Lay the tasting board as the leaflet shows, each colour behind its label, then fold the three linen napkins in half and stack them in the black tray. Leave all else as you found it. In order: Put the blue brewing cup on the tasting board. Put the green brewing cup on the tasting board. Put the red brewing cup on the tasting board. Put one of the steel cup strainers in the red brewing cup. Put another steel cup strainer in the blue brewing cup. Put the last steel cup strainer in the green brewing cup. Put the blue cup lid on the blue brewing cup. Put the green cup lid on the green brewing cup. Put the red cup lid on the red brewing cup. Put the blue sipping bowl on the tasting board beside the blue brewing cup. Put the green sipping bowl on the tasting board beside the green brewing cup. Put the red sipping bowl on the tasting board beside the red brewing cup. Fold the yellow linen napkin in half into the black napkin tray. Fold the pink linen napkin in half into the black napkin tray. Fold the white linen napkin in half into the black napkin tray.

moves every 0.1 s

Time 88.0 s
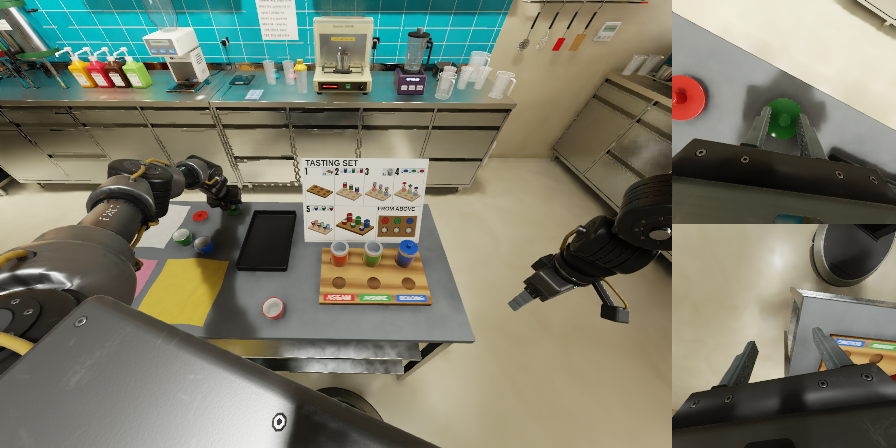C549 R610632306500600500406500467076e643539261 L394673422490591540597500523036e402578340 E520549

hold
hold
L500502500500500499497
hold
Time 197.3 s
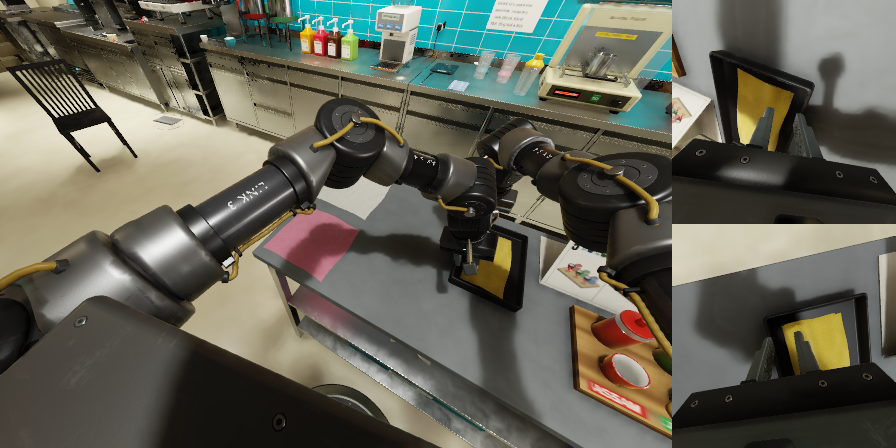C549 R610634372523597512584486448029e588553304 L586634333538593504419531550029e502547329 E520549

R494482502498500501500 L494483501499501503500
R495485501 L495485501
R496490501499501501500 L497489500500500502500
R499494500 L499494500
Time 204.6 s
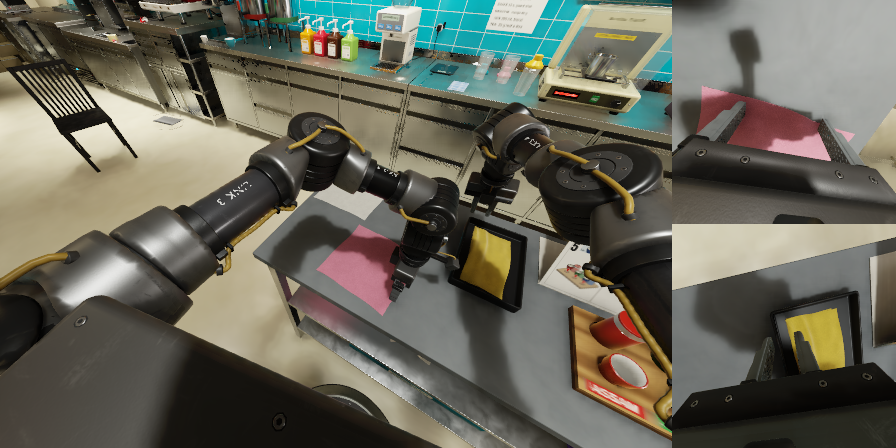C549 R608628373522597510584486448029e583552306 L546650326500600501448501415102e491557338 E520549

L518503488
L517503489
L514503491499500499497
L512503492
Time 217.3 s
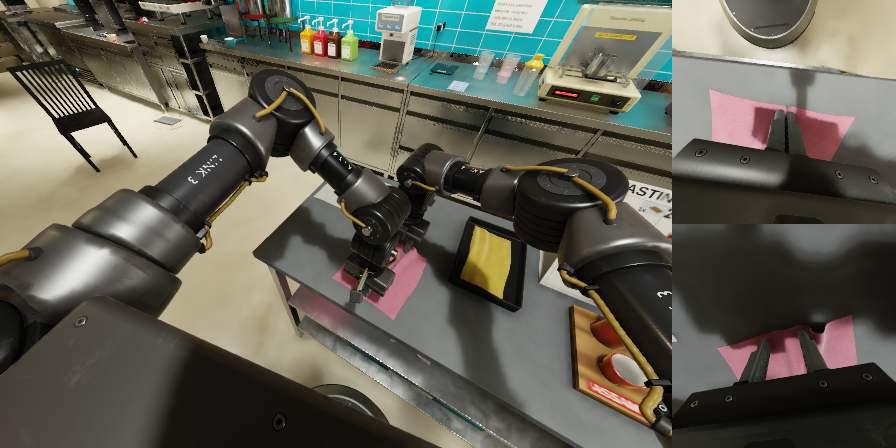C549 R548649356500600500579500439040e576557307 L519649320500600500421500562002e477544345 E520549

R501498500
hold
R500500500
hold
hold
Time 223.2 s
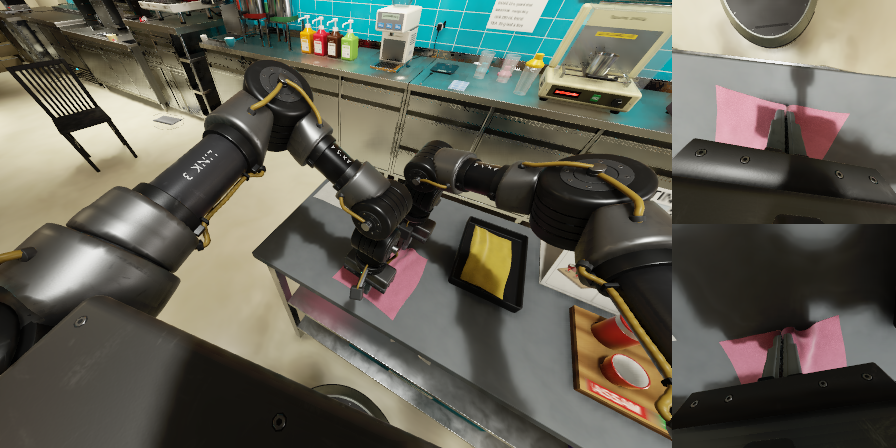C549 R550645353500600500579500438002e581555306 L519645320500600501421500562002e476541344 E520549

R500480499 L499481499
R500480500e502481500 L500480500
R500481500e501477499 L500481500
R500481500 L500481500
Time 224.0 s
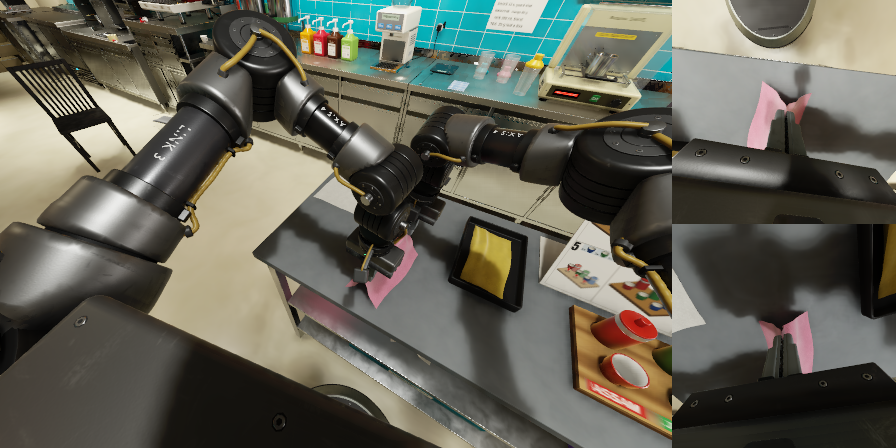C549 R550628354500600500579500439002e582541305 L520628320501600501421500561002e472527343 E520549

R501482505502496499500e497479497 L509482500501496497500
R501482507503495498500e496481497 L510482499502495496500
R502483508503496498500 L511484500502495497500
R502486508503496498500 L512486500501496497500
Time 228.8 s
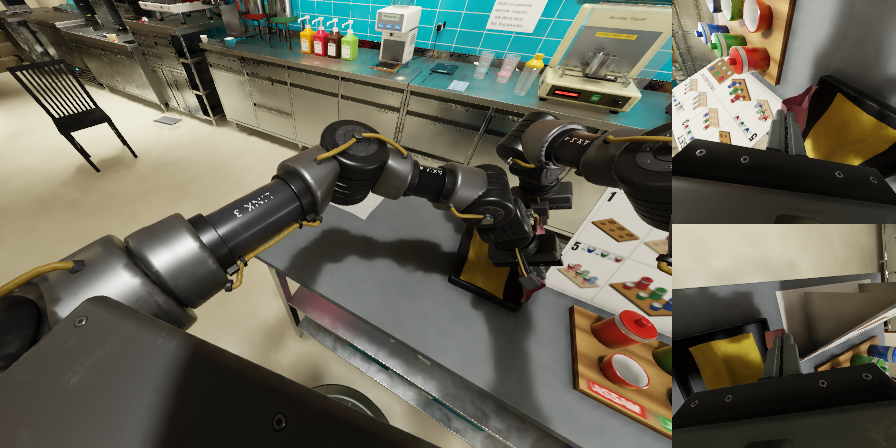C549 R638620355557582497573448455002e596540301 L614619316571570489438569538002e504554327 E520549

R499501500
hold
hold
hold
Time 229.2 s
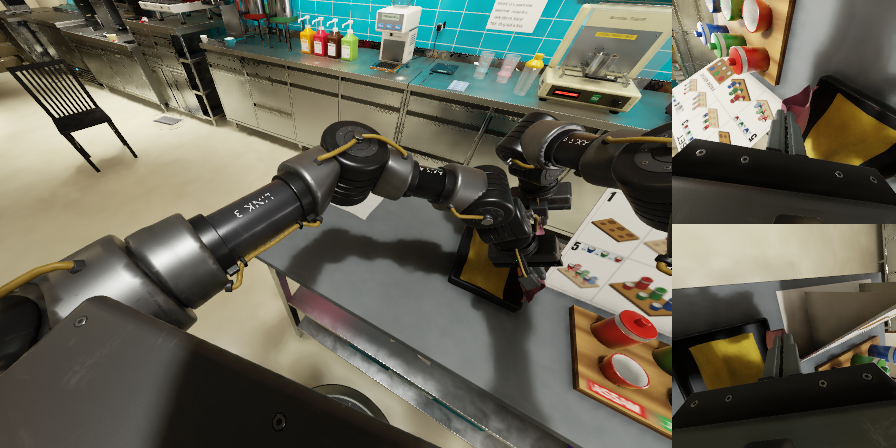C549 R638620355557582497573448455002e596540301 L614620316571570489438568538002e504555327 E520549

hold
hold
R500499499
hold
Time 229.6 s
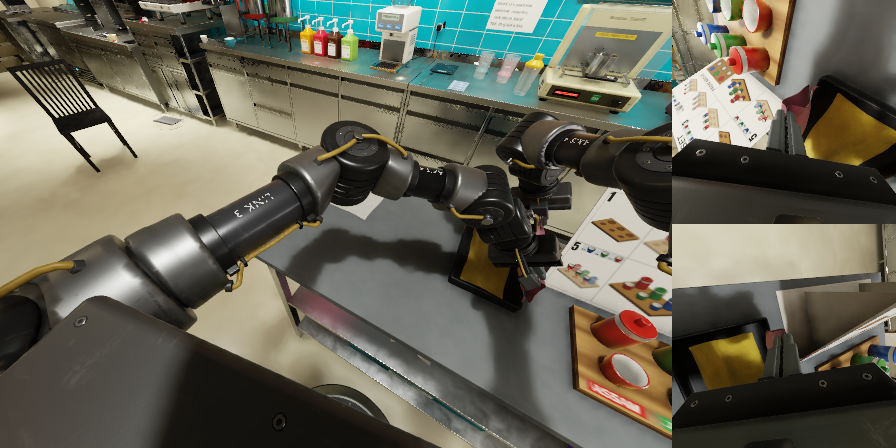C549 R638620355557582497573448456002e596540301 L614620316571570489438568538002e505555327 E520549

hold
hold
R497501501 L497502501
R495503503 L495504503
R493506504501500501500 L493506504501500501500
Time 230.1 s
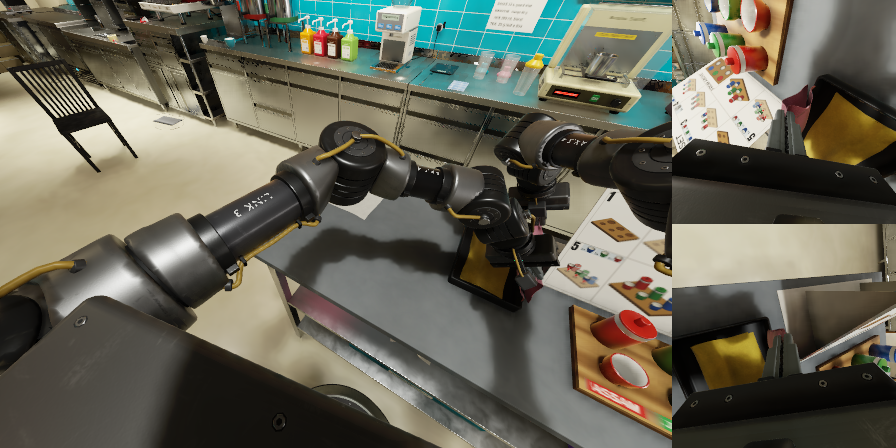C549 R637620356557582497573448455002e595541301 L613620317571570489438568538002e503555328 E520549

R492507505501500502500 L492507504501500502500
R492508505501500502500 L491507505501500502500
R491508505501500502500 L490508506501500503500
R490508506502500502500 L490508506502500503500
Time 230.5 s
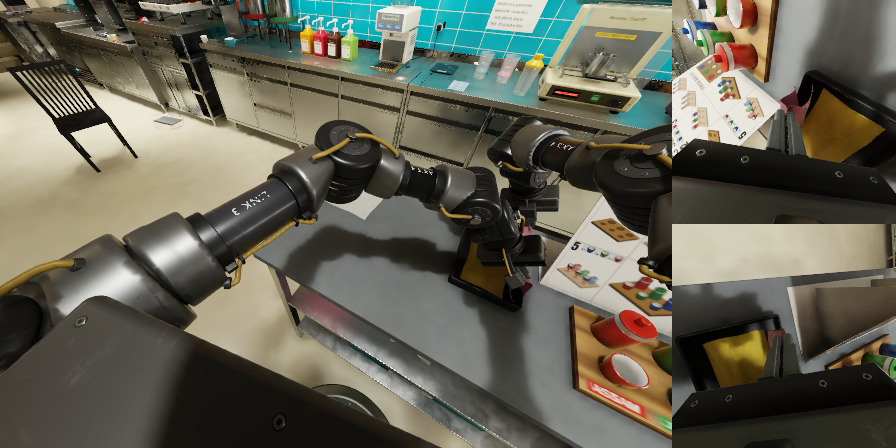C549 R633624358554584499574451454002e593543302 L609624319568573490436566540002e502555329 E520549

R490508506502500502500 L490508506502500503500
R490508505501500503500 L491509505501500503500
R490509506502500504500 L491509505502500503500
R491509506502500504500 L490509506502500504500
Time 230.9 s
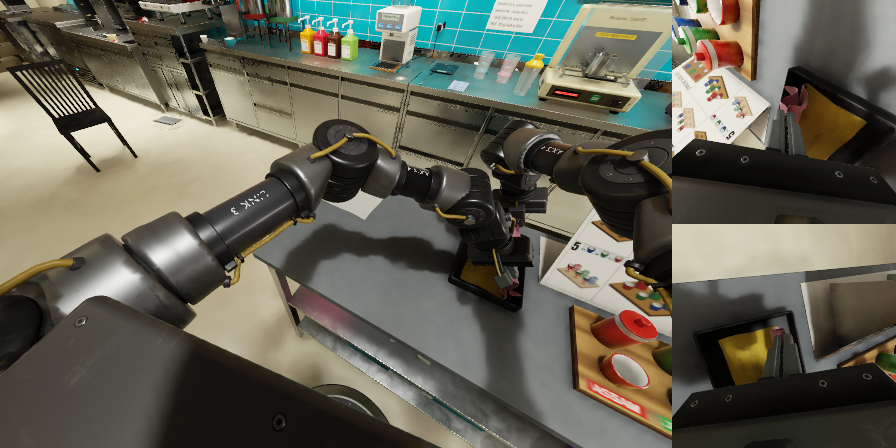C549 R629628360550586501576456453002e592546303 L605628321565576492433561541002e501556330 E520549

R491508506502500504500 L490508506502500504500
R491508506502500504500 L491508506502500504500
R491509505502500504500e501509500 L491508506502500504500
R492508505502500504500e502509500 L491508505502500504500
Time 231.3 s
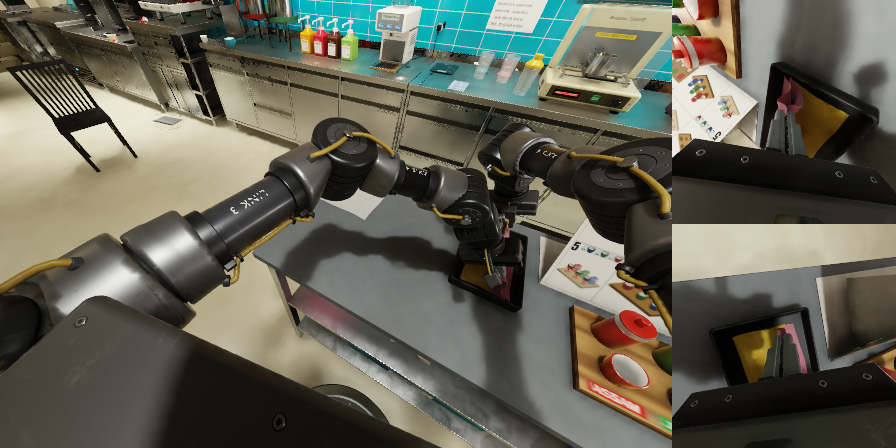C549 R625632363545589503579462452002e591549303 L601631324560580495429556543002e501555331 E520549

R493508504502500504500 L492509505502501504500
R492508504503500504500 L493509504503501505500
R492508505503500504500 L493508504503500505500
R493508505502500505500 L492508504502500504500
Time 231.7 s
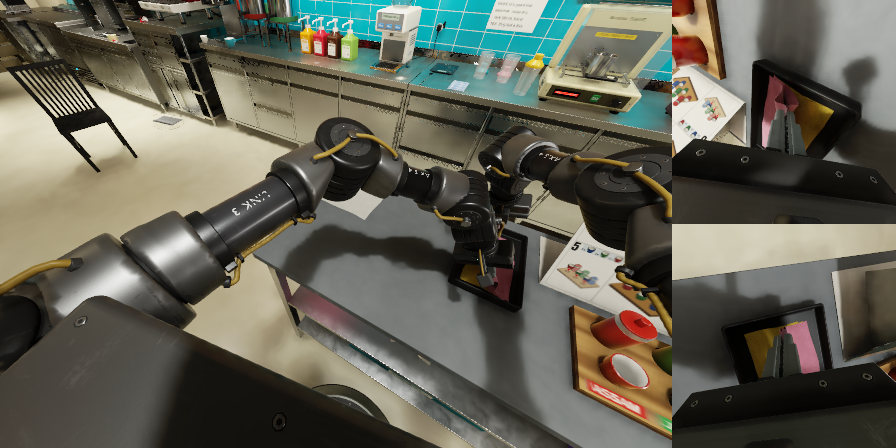C549 R622635365540592506581468450002e592551303 L598635326554584497426549546002e502555330 E520549

R492508505502500505500 L492508504502500504500
R492508505503500504500 L492508505502500505500
R493508504502500504500 L493508504502500505500
R493509503502500505500 L493508504503500505500
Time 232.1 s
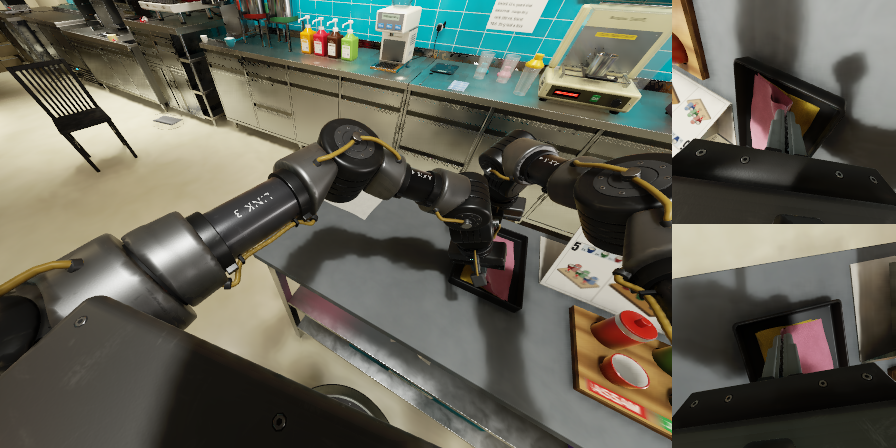C549 R619639367533594509583475449002e593553303 L595639328549587500423543547002e503555328 E520549

R492508504503500505500 L493508504503500505500e506497495
R493507505503500504500 L493508504502500504500e504498496
R493507505502500504500 L493507504502500503500e502499498
R493506505502500503500e498509502 L493506504502500503500
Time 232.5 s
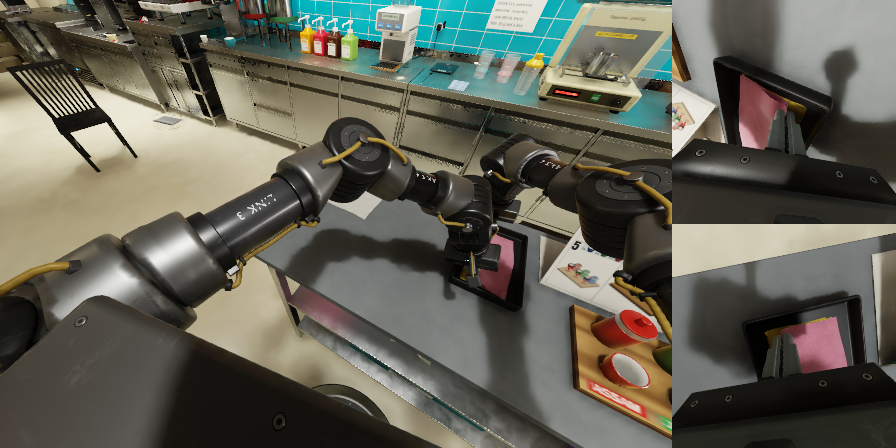C549 R616642369528595512584482449002e594555302 L592642330544590502421537548002e504554327 E520549

R493506503501500502500e498510500 L493506504
R496504502501500502500 L495504503501500502500
R497502502 L497502502
R499500501
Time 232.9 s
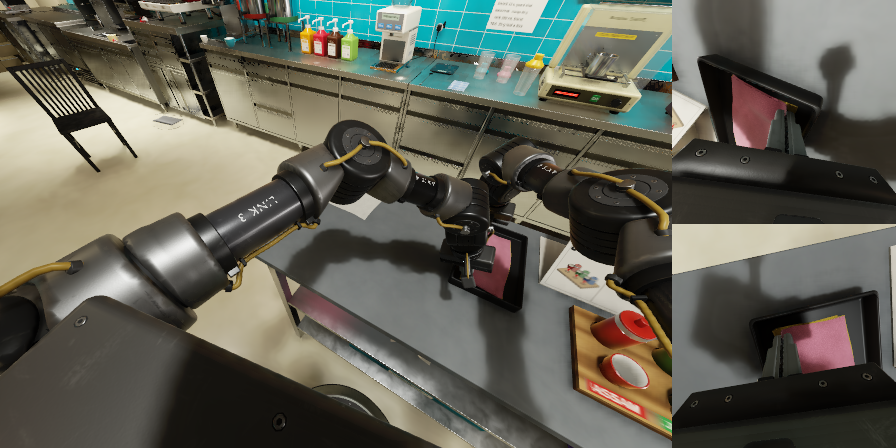C549 R613644370525596514584486448002e594558302 L589644331541591504420534549002e505555327 E520549

L499500500
R499500500
hold
hold
hold
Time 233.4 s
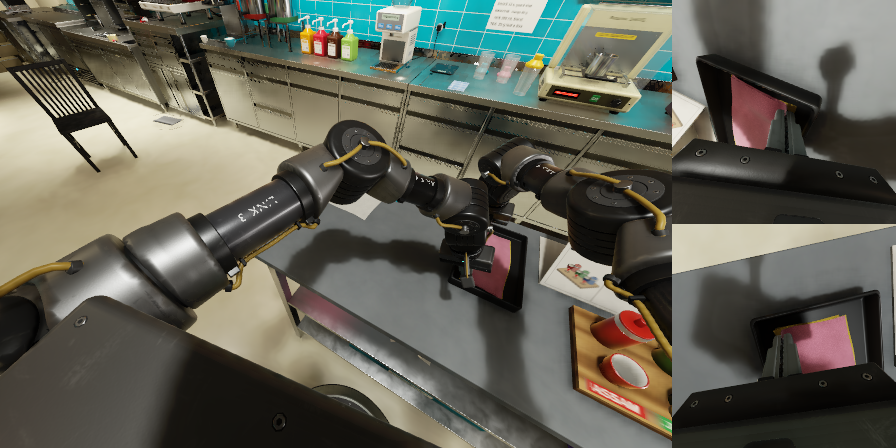C549 R613645370525596514585486448002e593558302 L589644331541591504420534549002e504555327 E520549

R500500500500500500522 L500500500500500500522
hold
hold
hold
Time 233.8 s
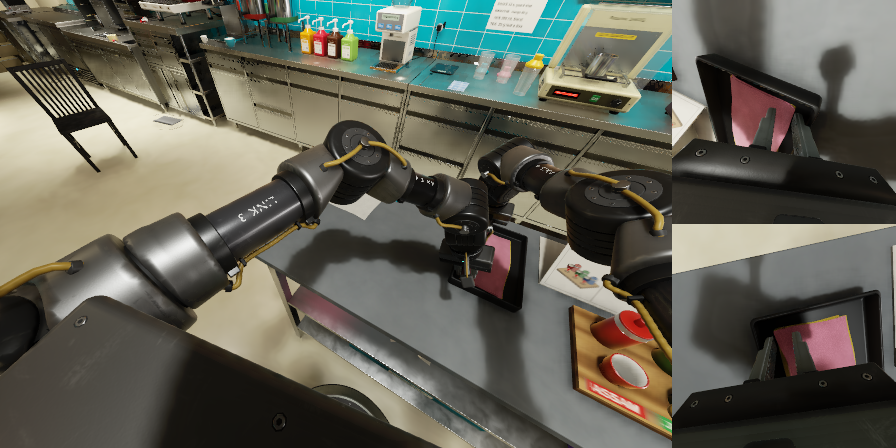C549 R613645370525596514585486448024e593558303 L589645331541591504420534549024e505555327 E520549

hold
hold
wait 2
R499498500 L498496501
R499497500 L496493502
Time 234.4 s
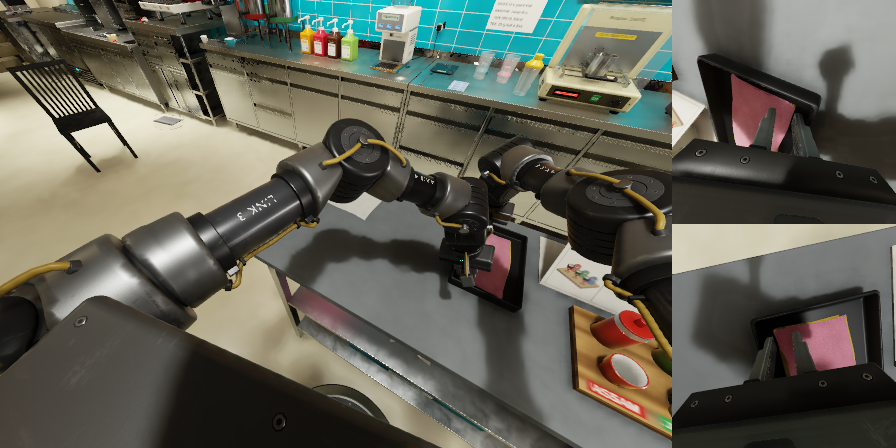C549 R613645370525596514585486448024e593558302 L589644331541591504420534549024e504554327 E520549

R499497501 L495489502
R498497501 L494487502500501501503
R498496501 L494483503500501502500
R498496501 L494480502500500503505
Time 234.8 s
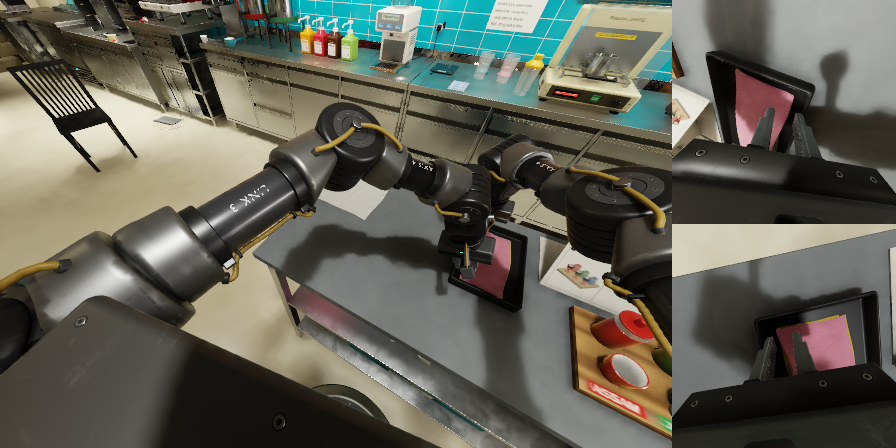C549 R612643371525596514585486448024e593557303 L586637333539592504419532550029e502549329 E520549

R498496501 L492477502499501504500
R498495500 L490476504499501504506
R497494501 L485481509500501504500
R497494501 L480488515500500504508
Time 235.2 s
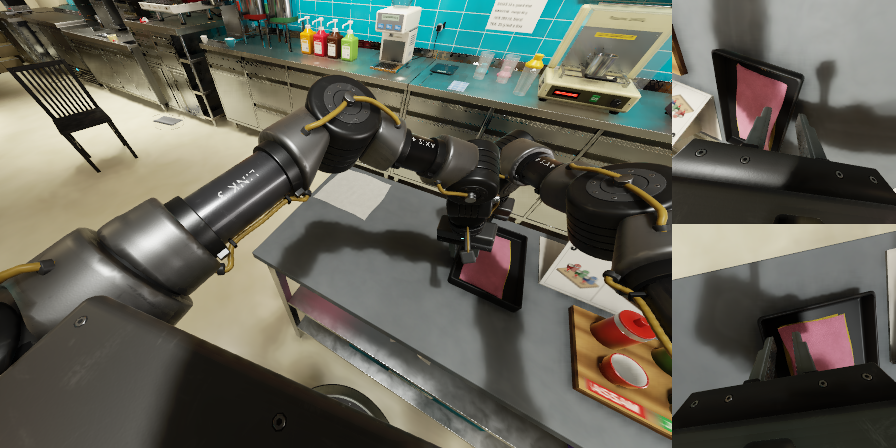C549 R611641371525596514584486448024e592556303 L582629335534594503418528551035e500541330 E520549

R497494501 L474494522500500504500
R498493501499501501503 L470499527501500504510
R497492501 L467501530502500504500
R497492501 L464501532502501505509
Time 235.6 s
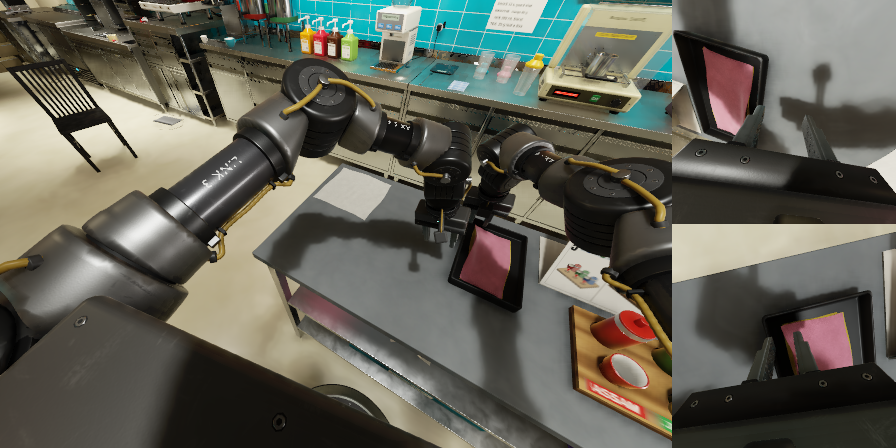C549 R610638372524596513584486448027e590555303 L567627348528596505417521551060e492538335 E520549

R498492500499500500500 L462501533501501505500e479492511
R498491500 L462501534501500505510
R497491500 L462500534502500505500
R497492501499500501500 L462501533502500505509
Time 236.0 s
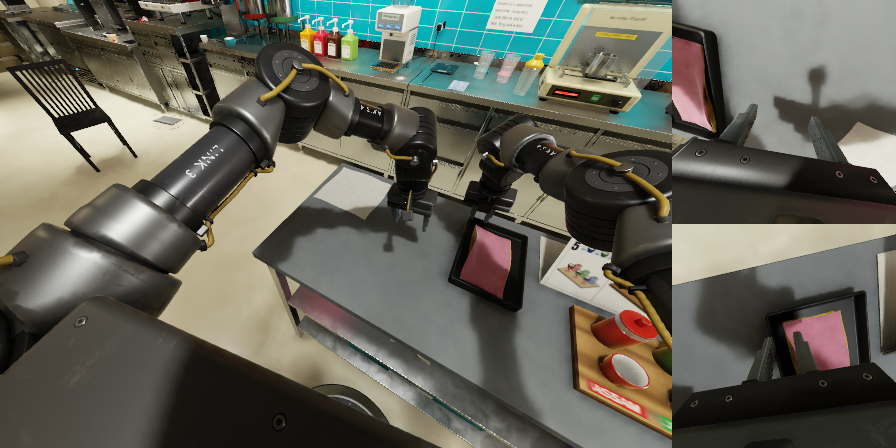C549 R609634372523596512584486448027e589552304 L551627362520598507416514552079e482535340 E520549

R498493500 L462501533501500505500
R497493500499500500503 L463500533501500505510
R499493501 L463501533502500505500
R498494500 L464501533502500504509
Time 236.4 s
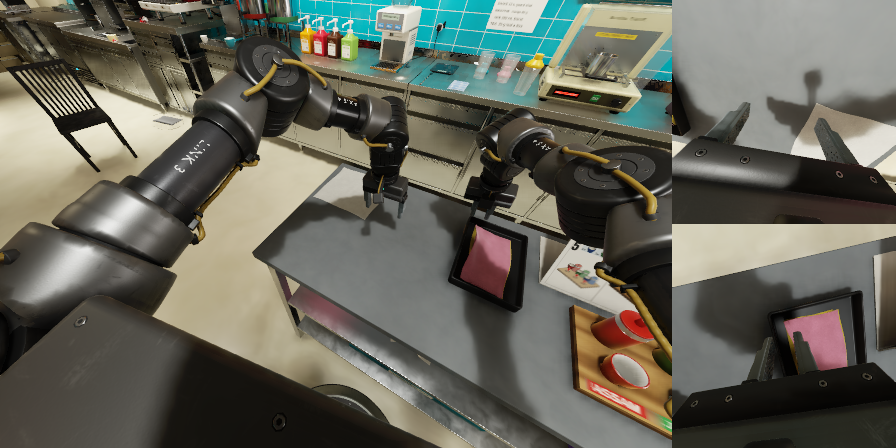C549 R608631372523597511584486448030e586552305 L534628377513599509415507552098e475534344 E520549

R498494500500500501500 L465500532502500504500e487503506
R498495500 L466501531502500505504e488508506
R498495500499500500500 L469505528501500504500
R499496500 L472508525501500502500
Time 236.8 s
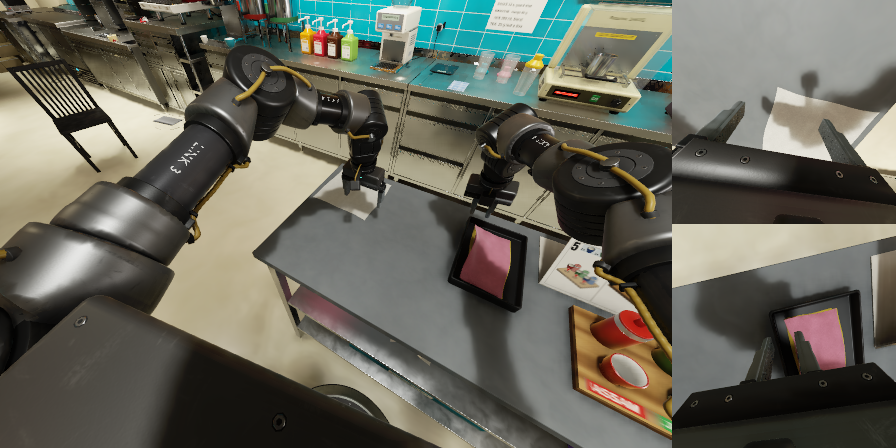C549 R608629372522597510584486448030e585551305 L521629389508599511415501552104e469537346 E520549

R499497500 L476512521e491514505
R500497500 L478514519e492518505
R500497500 L482515515
R500498500 L484513514
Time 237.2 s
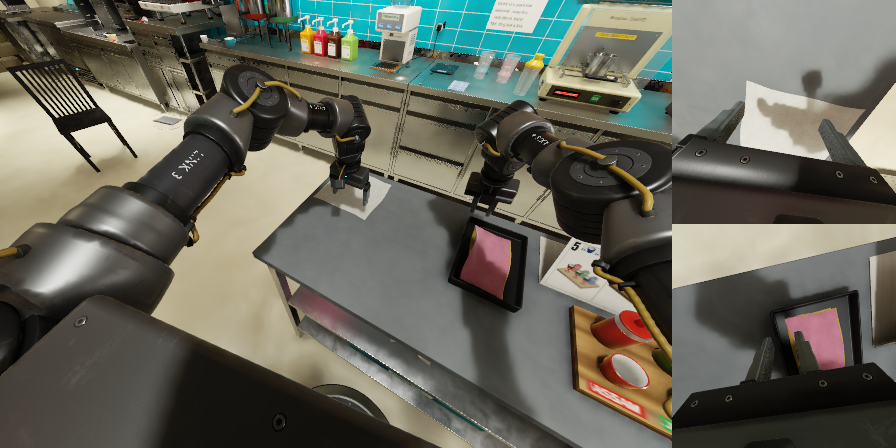C549 R607628372523597510584486448030e584550305 L510636398507599511415501553104e465543348 E520549

R499499500 L486512512e496515502
R499499500 L488510511e497515501
R500499500 L490509508
R500499500 L493506506
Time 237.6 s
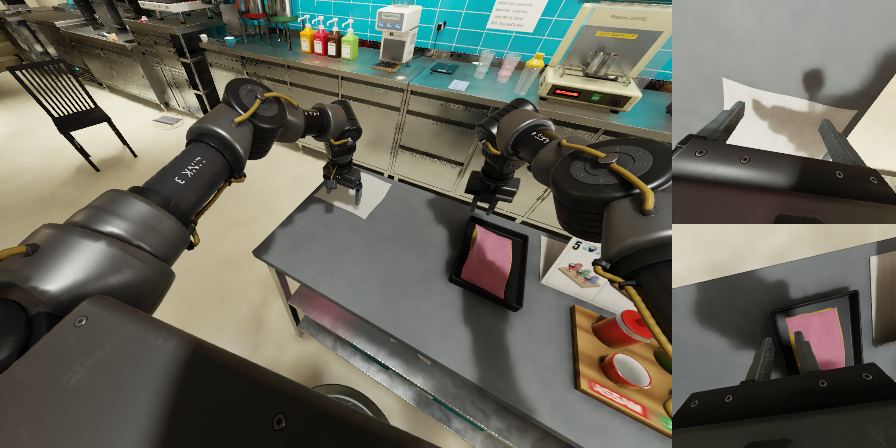C549 R607627372523597510584486448030e584550305 L506639402507599511415500553104e463548349 E520549

L496503505
L497502502
hold
L499500501
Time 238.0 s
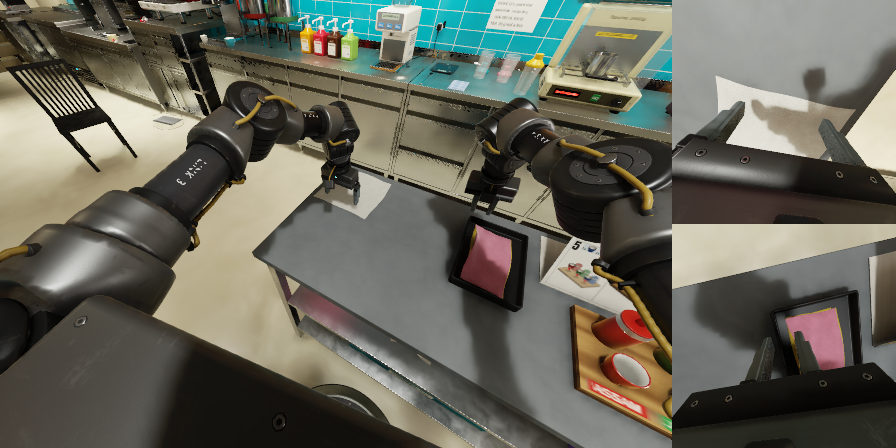C549 R607626372523597510584486448030e584550305 L504640403507599511415500552104e463549349 E520549

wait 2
L500500499
hold
L500500500
R500499500 L500503500
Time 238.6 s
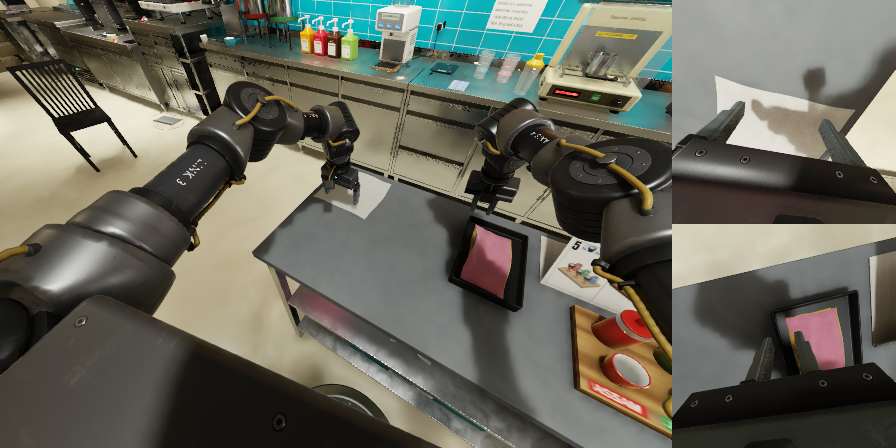C549 R607626372523597510584486448030e584550305 L504640404507599511415500552104e463549349 E520549

L500507500
L500509500
L500510499
L500511499
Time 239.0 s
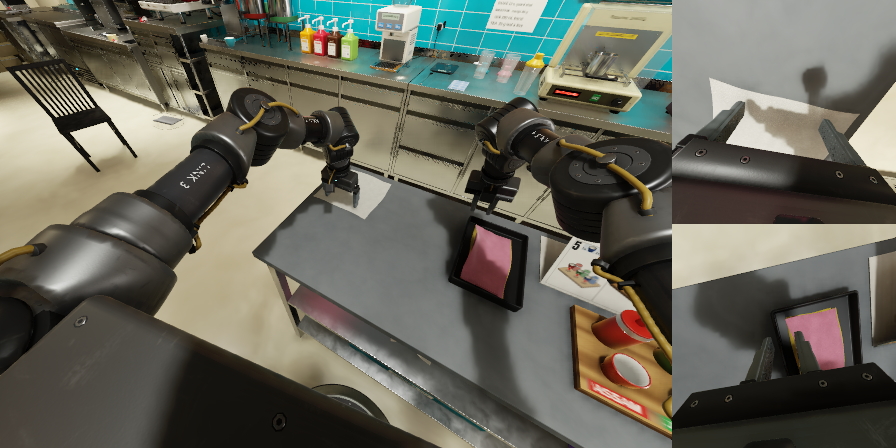C549 R607626372523597510584486448030e584550305 L504644403507599511415500552104e463552349 E520549

L501510500
L501508500
L500507500
L500506500
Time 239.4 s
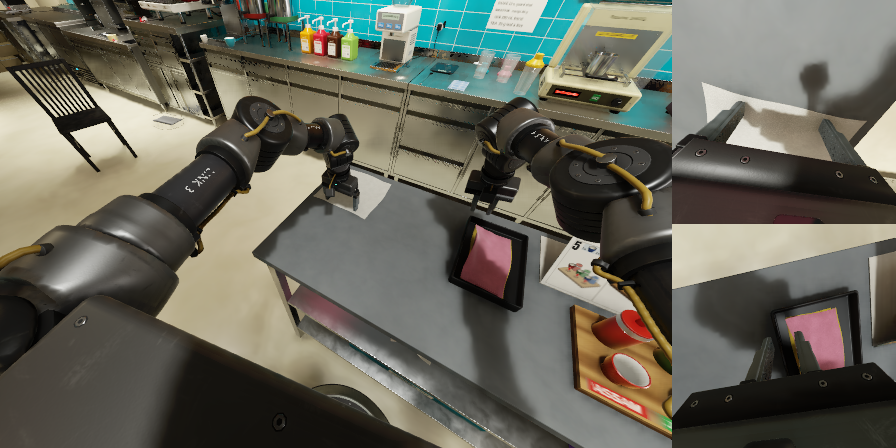C549 R607626373523597510584486448030e584549305 L504648404507599511415500552104e465555349 E520549

L500505499e501508500
hold
hold
hold
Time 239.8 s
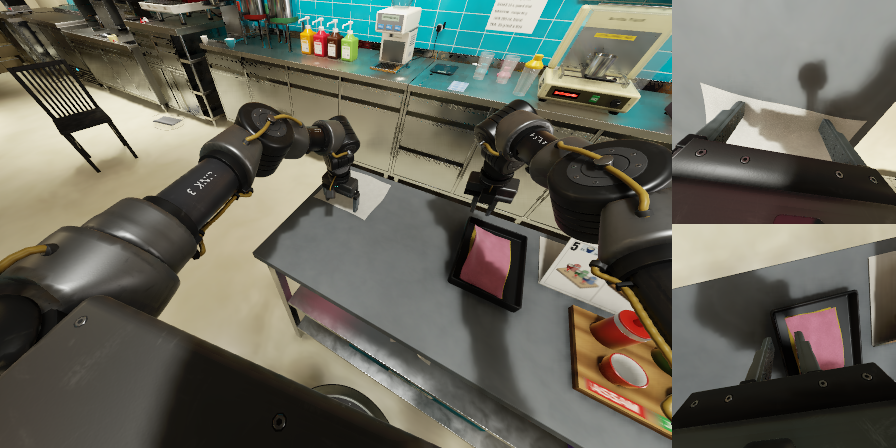C549 R607627373523597510584486448030e584550306 L504649404506599512415499552104e465557349 E520549

hold
L498504497499500500500
L497504494
L494504490
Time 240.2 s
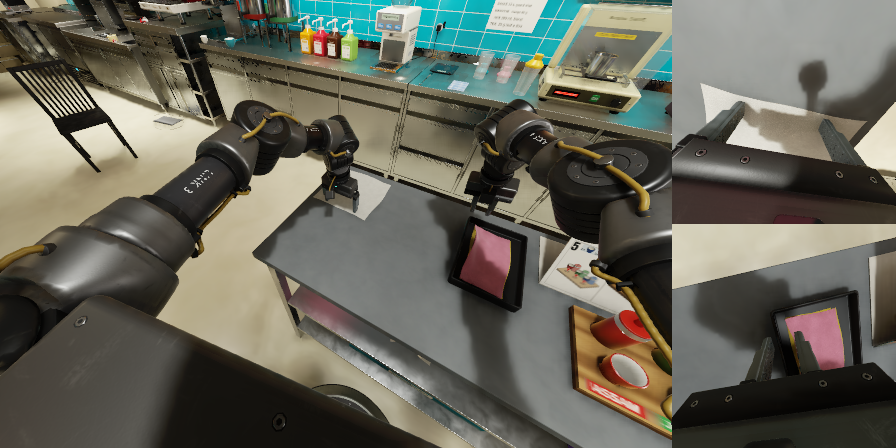C549 R607627373522597510584486448030e583550305 L504649403506599512415499552104e463556349 E520549

L492503487
L490503484
L489503483
L488503481
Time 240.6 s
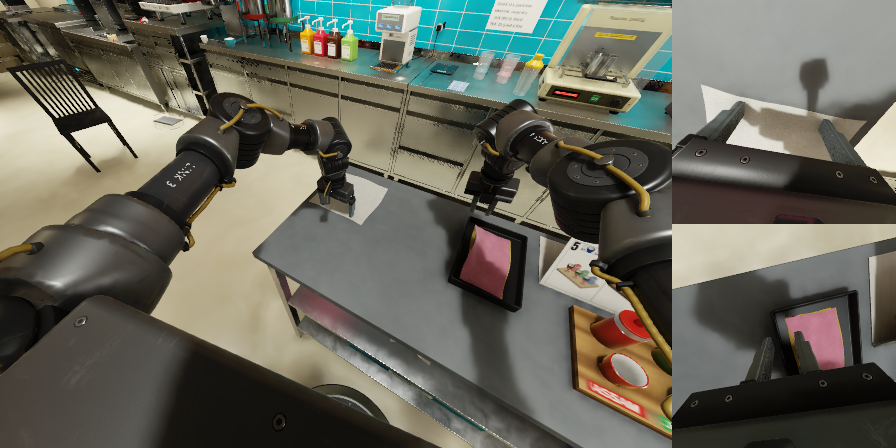C549 R607627373522597510584486448030e584550305 L500649397507599512415499552104e455554351 E520549

L487503479
L485503477
L485503476
L485503477
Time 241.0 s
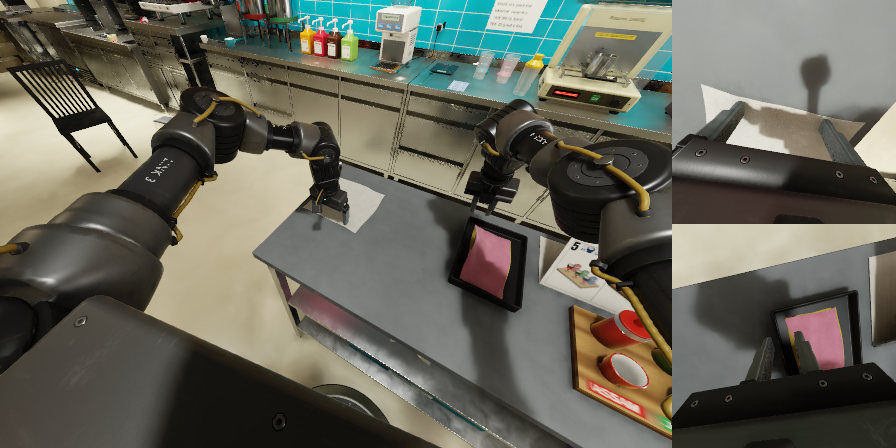C549 R607627373522597510584486448030e584550305 L495649388507599512415499552104e444552352 E520549

L485503477
L485503477
L485503477
L485503477
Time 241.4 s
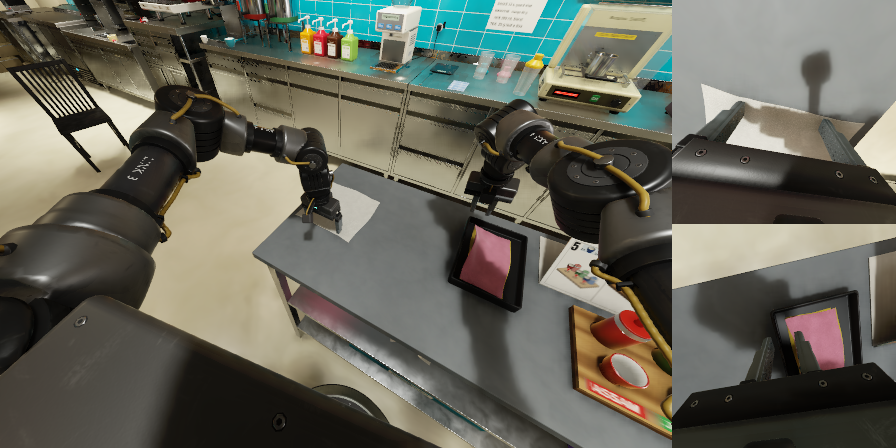C549 R607627373522597510584486448030e583550305 L489649378507599512415499552104e435551352 E520549

L485503477
L485503476
L485503476
L485503477
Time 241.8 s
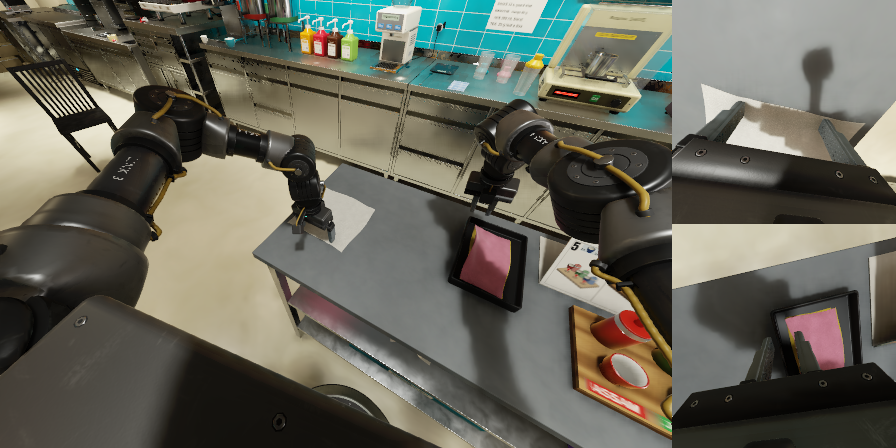C549 R607627373522597510584486448030e584550305 L484649369507599512415499553104e427551351 E520549

L484503477
L484503476
Re500500500 L485503476e487499497
L485503477
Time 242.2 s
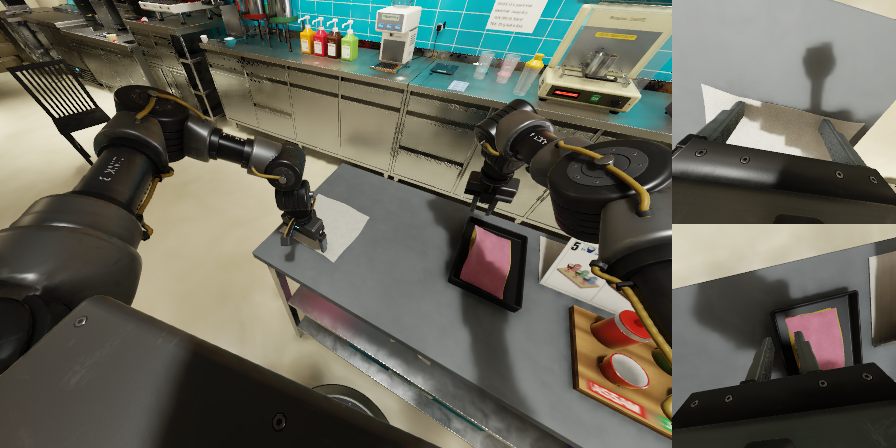C549 R607627373522597510584486448030e584550305 L479649361507599512415499552104e421550350 E520549

L486503479
L487503481
L489503482
L490503484
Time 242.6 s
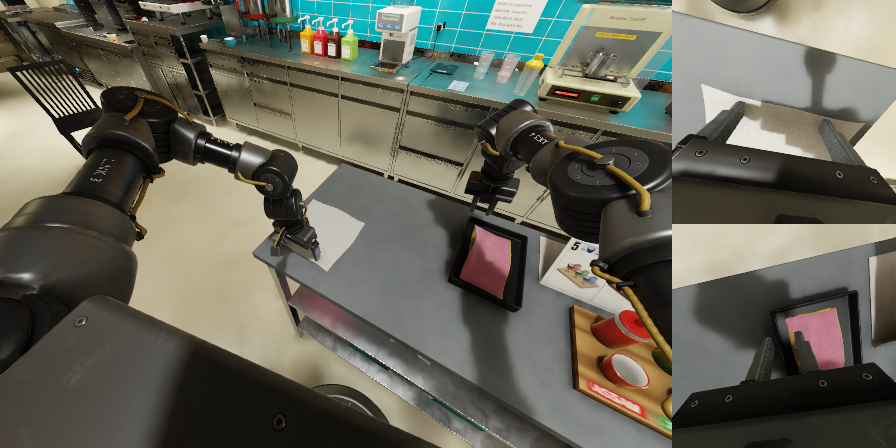C549 R607627373522597510584486448030e584550305 L474649353507599512415499553104e416550349 E520549

L491503487
L493503490
L494503492
hold
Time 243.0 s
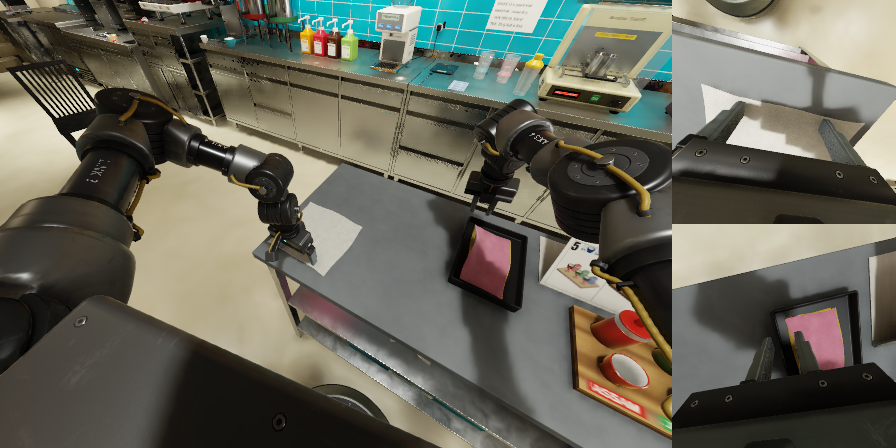C549 R607627373522597510584486448030e584550305 L471649350507599512415500553104e414551348 E520549

hold
hold
L498497498
L498491498
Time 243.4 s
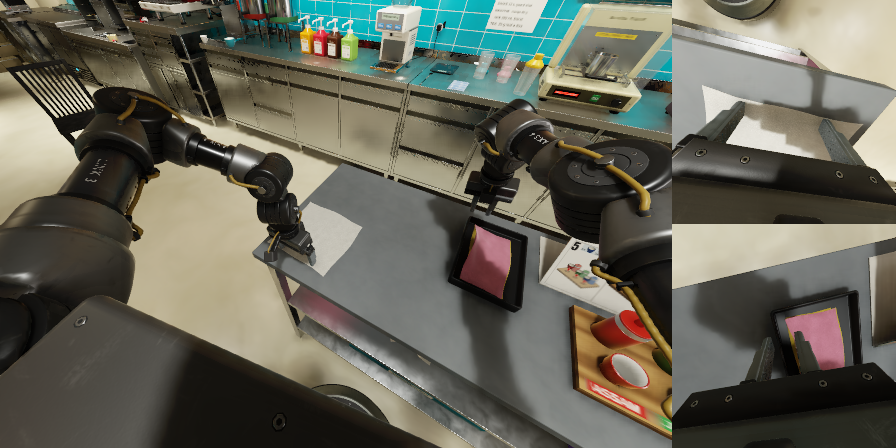C549 R607627372523597510584486448030e584550305 L471648349507599511415500553104e414550348 E520549

L501487500500498500500
L503487500500496500500
R500500499500500501500 L506492500499493500500
L508497501499489500500
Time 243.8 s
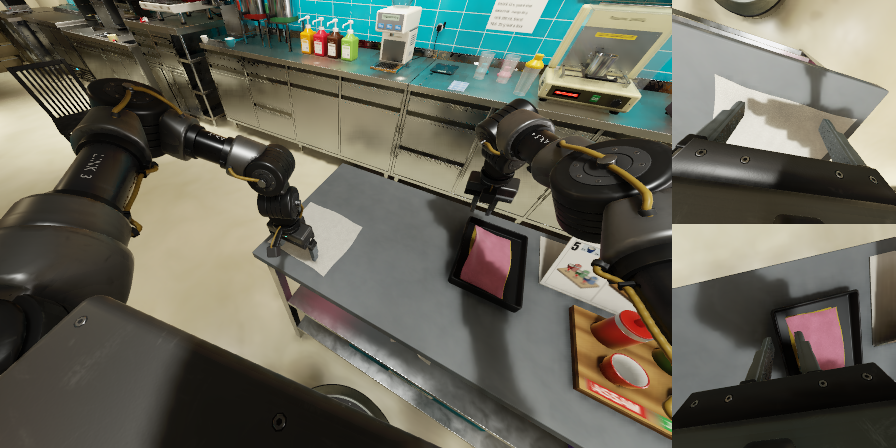C549 R607627372522597510584486448030e584550305 L473644350506599511411500545104e415547348 E520549

L510500502499487500500e516496504
L511500503498485500500e517496504
L512500503498484500500e515501503
L512500502499484500500e513501503
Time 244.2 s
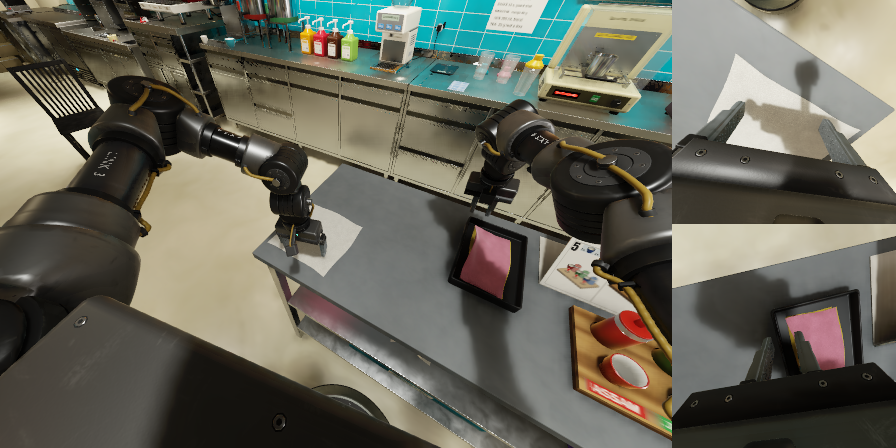C549 R607627372522597510584486448030e584550305 L477644350504599510403501526104e421547350 E520549

L512499502499483500500
L512499502499483500500
L512500502499483499500
L513499503499483499500
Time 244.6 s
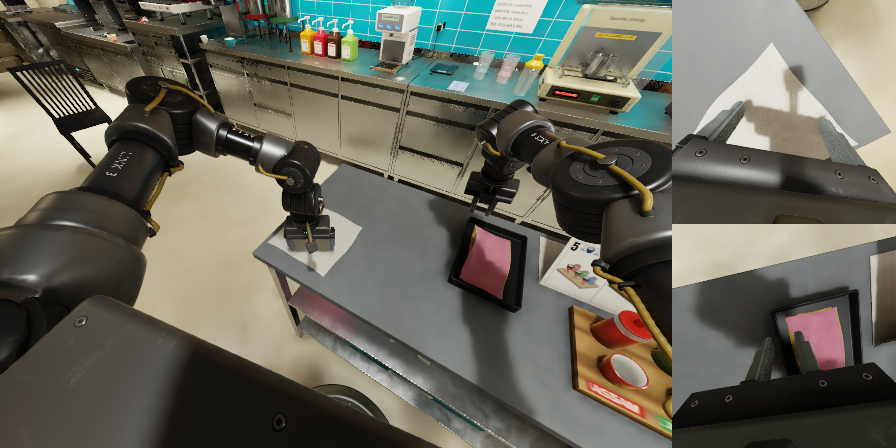C549 R607627372522597510584486448030e584550305 L483644352502600509400503497104e427547351 E520549

L512500503498483500500
L512500502498484500500
L513499501499484500500
L513499502499483500500
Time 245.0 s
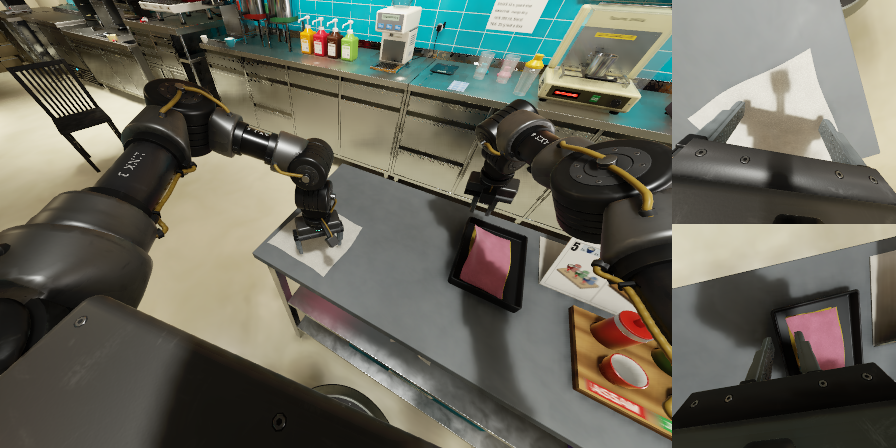C549 R607627372522597510584486448030e584550305 L489643353500600507404502471104e433548352 E520549

L512500502498483499500
L512500503498483499500
R500500500 L513499503499483500500
L513499502499483500500
